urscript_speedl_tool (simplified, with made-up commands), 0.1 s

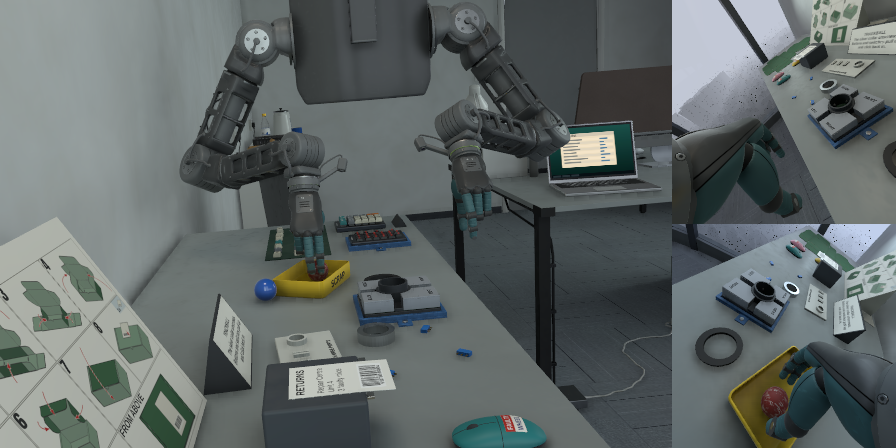R -66 337 1258, 1 96 29, -3 29 -96, 58, tips 15 10 124, 24 83 126, 6 83 125, -10 42 60. L 233 283 1196, 0 100 0, -6 0 100, 38, tips 15 -11 124, 16 -83 125, 6 -44 73, -10 -40 65. Base. Camera 391, -2 21 98, 100 8 0

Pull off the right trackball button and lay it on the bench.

right: speedl(in_tool([0.041, 0.114, -0.091, -0.06, -0.35, -1.17]), a=5)
right: rq_move(99)
right: set_thumb([0.000, 0.000, 0.000])
right: set_index([0.000, 0.000, 0.000])
right: set_middle([0.000, 0.000, 0.000])
right: set_ring([0.000, -0.005, 0.019])
left: speedl(in_tool([0.179, -0.121, 0.056, 0.00, 0.00, 0.00]), a=5)
left: rq_move(170)
left: set_thumb([0.000, -0.018, -0.002])
left: set_index([0.000, 0.023, 0.001])
left: set_middle([0.000, 0.000, 0.000])
left: set_ring([0.000, 0.000, 0.000])
set_base([0.000, 0.000, 0.00])
